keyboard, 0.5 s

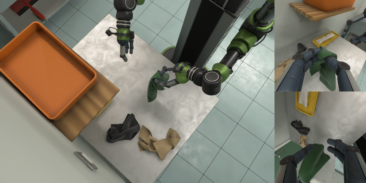R -52 1035 488, 9 92 -38, 25 35 90, 36, tips 0 -27 146, 12 26 147, -12 26 147. L 89 1005 355, -85 52 -6, -7 0 100, 0, tips 0 6 145, 12 -6 147, -12 -6 147. Base. Camera 2141, 0 96 28, 100 0 0

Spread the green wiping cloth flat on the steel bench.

R> a32 f26 s1 k1 e5 l13 x1 L> d2 r20 s6 q1 j1
